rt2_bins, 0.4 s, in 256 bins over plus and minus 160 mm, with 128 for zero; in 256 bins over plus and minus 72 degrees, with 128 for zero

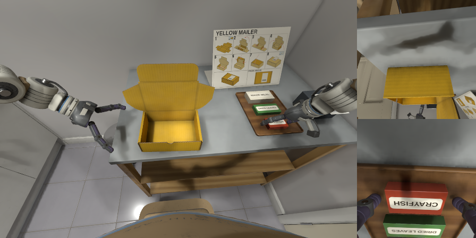R 411 -443 844, 34 1 -94, -1 100 0, 100, tips 0 -58 146, 0 59 147. L 409 187 885, -5 -70 -71, 100 -6 -1, 126, tips 0 93 133, 0 -93 134. Base. Head -5 52. Camera 102 -7 1304, 62 -5 -79, -8 -100 0

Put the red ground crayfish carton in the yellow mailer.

0 128 128 128 128 128 128 116 128 133 128 128 115 128 128 128 128 128 128 128 0 128 128 128 128 128 128 128 128 128 128 128
